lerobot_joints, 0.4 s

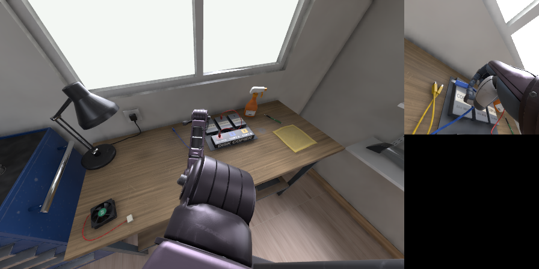R joints 16 20 74 99 -11 -68 -10, 230 -665 120, -4 -30 -95, 29 -92 28, 0, tips 14 28 91, 16 41 91, 6 38 53, -8 35 47, -18 35 43. Torso joints 711. Base. Head -75 46. Camera 70 -81 634, 18 -67 -72, -97 -25 0
{"j1.pos": 16.0, "j2.pos": 19.5, "j3.pos": 74.2, "j4.pos": 99.0, "j5.pos": -10.8, "j6.pos": -67.8, "j7.pos": -10.3, "grip.pos": 0, "thumb_x.pos": 14.5, "thumb_y.pos": 27.6, "thumb_z.pos": 90.6, "index_x.pos": 16.5, "index_y.pos": 40.9, "index_z.pos": 91.2, "middle_x.pos": 5.8, "middle_y.pos": 37.8, "middle_z.pos": 52.9, "ring_x.pos": -8.1, "ring_y.pos": 35.3, "ring_z.pos": 47.4, "little_x.pos": -18.3, "little_y.pos": 34.9, "little_z.pos": 42.7, "t1.pos": 711.4, "forward.pos": 0.0, "left.pos": 0.0, "turn_left.pos": 0.0, "pan.pos": -75.3, "tilt.pos": 45.9}

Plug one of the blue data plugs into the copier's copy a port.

{"j1.pos": 13.2, "j2.pos": 20.2, "j3.pos": 75.5, "j4.pos": 99.7, "j5.pos": -6.8, "j6.pos": -68.4, "j7.pos": -13.3, "grip.pos": 0, "thumb_x.pos": 15.7, "thumb_y.pos": 38.9, "thumb_z.pos": 85.5, "index_x.pos": 18.3, "index_y.pos": 31.2, "index_z.pos": 84.8, "middle_x.pos": 5.8, "middle_y.pos": 37.8, "middle_z.pos": 52.8, "ring_x.pos": -8.2, "ring_y.pos": 34.7, "ring_z.pos": 47.7, "little_x.pos": -17.8, "little_y.pos": 34.2, "little_z.pos": 43.5, "t1.pos": 711.4, "forward.pos": 0.0, "left.pos": 0.0, "turn_left.pos": 0.0, "pan.pos": -75.3, "tilt.pos": 45.9}
